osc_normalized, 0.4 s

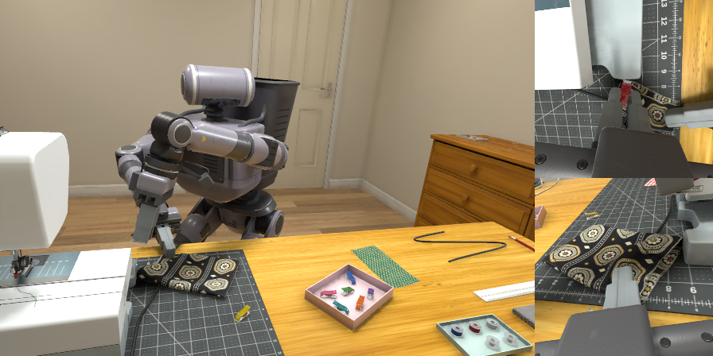R 573 279 25, 49 83 -25, 86 -51 1, 0. L 653 292 105, 29 -11 -95, -84 -51 -19, 9. Camera 1058 770 429, -84 -45 -31, -49 87 7

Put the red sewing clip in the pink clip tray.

[0.000, 0.000, 0.000, 0.000, 0.000, 0.000, 0.99, -0.084, 0.111, 0.016, 0.036, 0.015, -0.034, 0.85]
